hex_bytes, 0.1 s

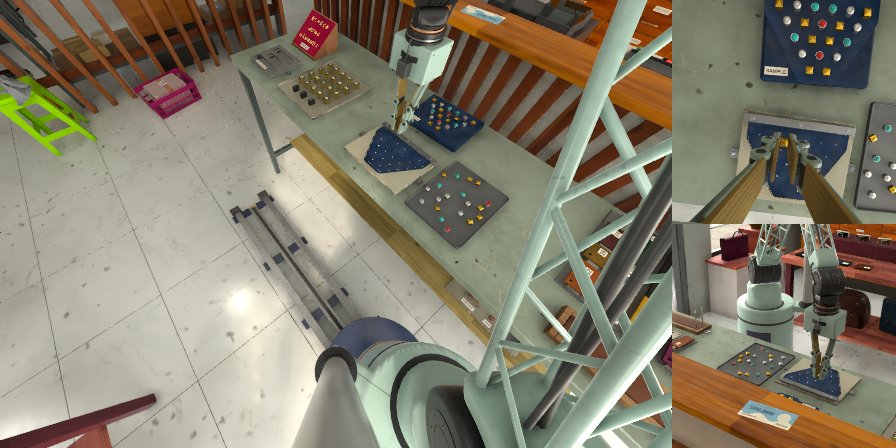R 212 512 629, 2 100 -2, 63 -2 -78, 13. Camera 1457, 0 89 45, 100 0 0

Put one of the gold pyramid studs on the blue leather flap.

7EC7598328087FB810FFF
